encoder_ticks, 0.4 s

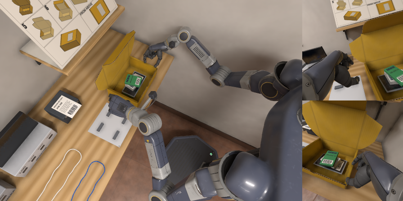R joints 22 45 -27 73 48 -77 4, 615 -126 95, -11 45 -88, 97 24 0, 30, tips 15 16 124, 16 78 125, 6 44 75, -10 40 66, -22 39 59. L joints 53 35 -66 113 9 -65 56, 567 179 156, 47 -30 -83, -87 -35 -36, 29, tips 15 -16 124, 15 -77 126, 6 -44 74, -10 -41 66, -21 -39 60. Torso joints 540. Base. Camera 295 410 889, 19 -40 -90, -78 -62 11
2303,2563,1737,2876,2596,1174,2099,30,15,16,124,16,78,125,6,44,75,-10,40,66,-22,39,59,2649,2444,1298,3332,2151,1306,2682,29,15,-16,124,15,-77,126,6,-44,74,-10,-41,66,-21,-39,60,540,0,0,2048

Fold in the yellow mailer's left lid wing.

2303,2559,1736,2875,2596,1178,2096,30,14,16,125,15,78,125,6,44,74,-10,40,66,-21,39,60,2510,2612,1411,3208,2278,1121,2745,30,15,-15,124,15,-77,126,6,-44,74,-10,-41,65,-21,-39,59,539,0,0,2048
